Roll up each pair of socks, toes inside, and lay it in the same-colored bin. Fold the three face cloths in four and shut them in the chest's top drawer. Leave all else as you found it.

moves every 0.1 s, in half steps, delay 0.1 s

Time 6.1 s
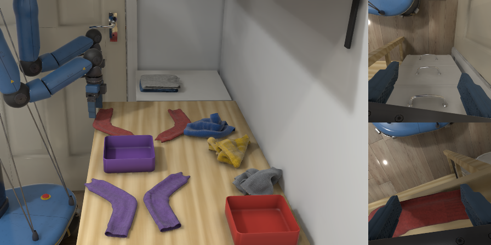C525 R419693688500600500508500600094e356658645 L403698782500600500508500600094e341661736

hold
E491499
E469498
E438495
E405493
E379491
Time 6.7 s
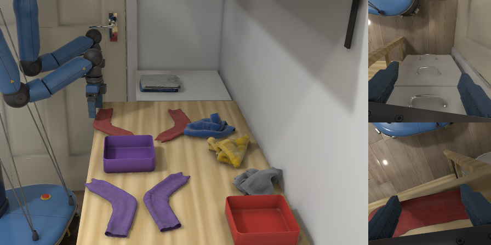C525 R419693688500600500508500600094e356658645 L403698782500600500508500600094e341661736

E362490
E357489
E365490
E386491
E416494
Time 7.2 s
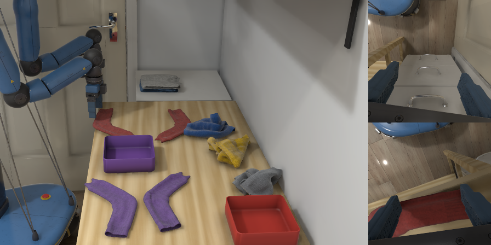C525 R419693688500600500508500600094e356658645 L403698782500600500508500600094e341661736

E451496
hold
hold
hold
hold
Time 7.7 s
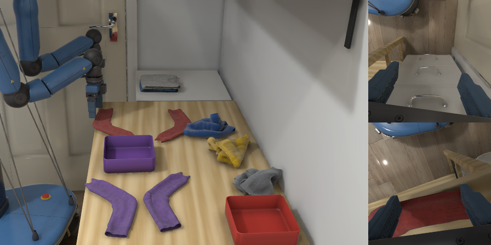C525 R419693688500600500508500600094e356658645 L403698782500600500508500600094e341661736

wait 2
R500498500 L500498500
R500488500e500490500 L500488500e500490500
R500474500e500474500 L500474500e500474500
R500460500e500462500 L500460500e500462500
R500450500e503458501 L500450500e503458501
R500450500e503458501 L500450500e503458501
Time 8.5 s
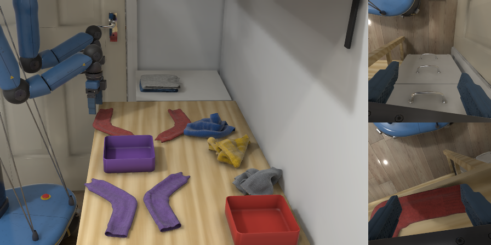C525 R419686688500600500508500600094e356651645 L403691782500600500508500600094e341654736

R499458498e500460500 L500456500e500460500
R500460500e499460498 L500460500e500460500
R500460500e500460500 L500462500e499460498
R498468501e497460499 L500470500e496460497
R498484501e496472497 L500484500e496470497
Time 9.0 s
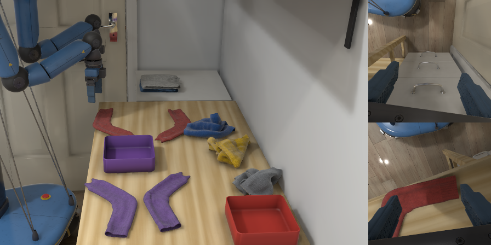C525 R419674688500600500508500600094e356640645 L403679782500600500508500600094e341642736

hold
hold
hold
L500498500
hold
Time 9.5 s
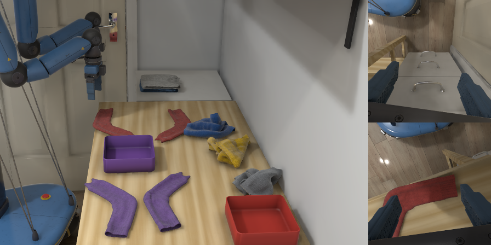C525 R419673688500600500508500600094e356638645 L403678782500600500508500600094e341641736

B503495504
B509484515
B517471527
B524461536
L504496490 B528455540
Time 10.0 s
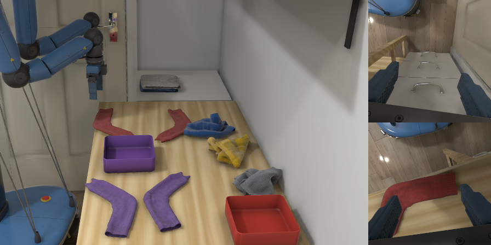C525 R423673686500600499502501600094e365638636 L401678779501600500502500600094e343641726

B528455540
B524462535
B517472527
R496498507 B509486515
hold
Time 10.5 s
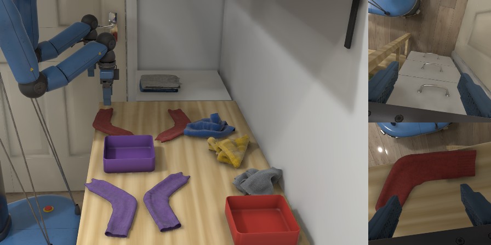C525 R435674675500600501490499600094e380638623 L402677765500600501490499599094e349641710

hold
hold
hold
hold
hold
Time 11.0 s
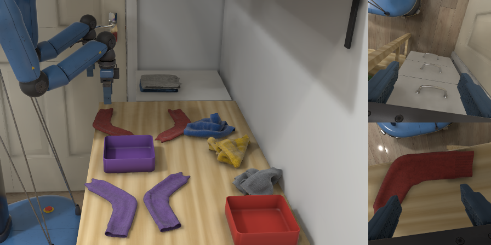C525 R434673677500600500489500599094e380638623 L401678767500600500489500599094e349641709

hold
hold
hold
hold
E509502
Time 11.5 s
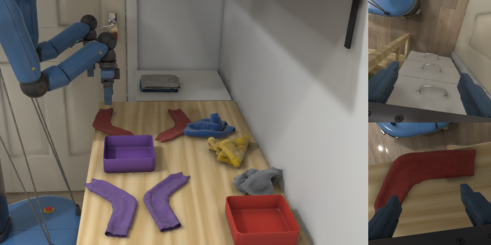C525 R435673676500600500489500599094e381638623 L401678766500600500489500599094e349641709

E532505
E559509
E575511
E568510
E543506
